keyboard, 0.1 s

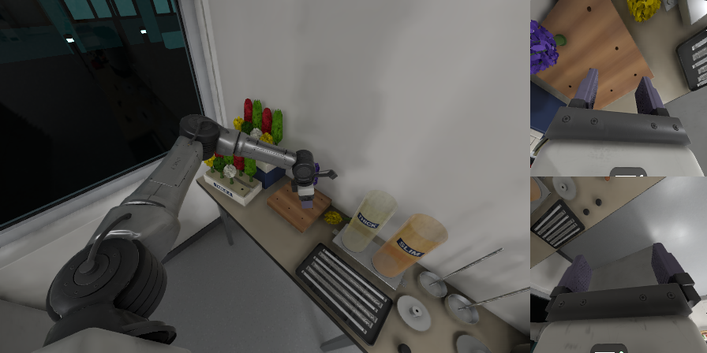R 439 295 -107, 0 100 0, 41 0 -91, 94. L 158 580 462, 20 98 -1, -5 0 -100, 59. Base. Head 66 45. Camera 696, 0 71 71, 100 0 0

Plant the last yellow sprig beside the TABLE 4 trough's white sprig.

L> d22 f8 s6 e1
